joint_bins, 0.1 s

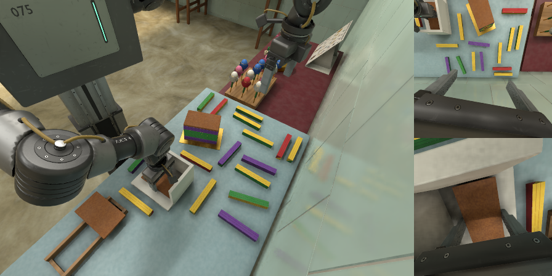R joints 75 -10 -121 89 -61 -14 -3, 369 31 32, 0 0 -100, 22 -98 0, 76. L joints 132 42 -129 101 -75 28 143, 514 371 412, 0 0 -100, 0 100 0, 110. Torso joints 917. Base. Camera 708 -108 741, -41 45 -79, 69 72 5

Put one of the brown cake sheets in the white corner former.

128 128 128 126 128 129 127 174 128 128 128 128 128 128 128 255 128 128 128 128
